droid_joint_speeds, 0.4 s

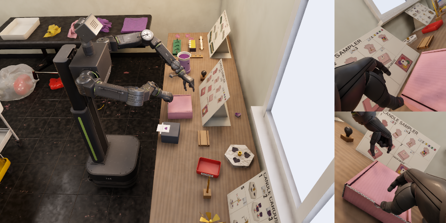R joints 91 20 -121 107 27 -59 119, 521 11 100, 12 21 -97, 99 5 14, 15, tips 13 20 104, 13 58 105, 5 37 63, -8 34 56, -18 33 50. L joints 90 32 -124 73 -17 2 125, 667 111 114, 20 -29 -94, -80 51 -33, 37, tips 13 -5 104, 13 -73 105, 5 -37 62, -8 -33 55, -18 -33 50. Torso joints 744. Base. Camera 661 -1319 1316, -8 71 -70, 100 7 -4

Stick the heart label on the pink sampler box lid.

[0.00, 0.01, 0.00, 0.00, 0.00, 0.01, 0.00, 0.82, 0.000, 0.000, 0.000, 0.000, 0.000, 0.000, 0.000, 0.000, 0.000, 0.000, 0.000, 0.000, 0.000, 0.000, 0.000, 0.00, -0.01, 0.00, -0.01, 0.00, 0.00, 0.00, 0.54, 0.000, 0.000, 0.000, 0.000, 0.000, 0.000, 0.000, 0.000, 0.000, 0.000, 0.000, 0.000, 0.000, 0.000, 0.000, 0.000, -0.024, 0.182, -0.398]
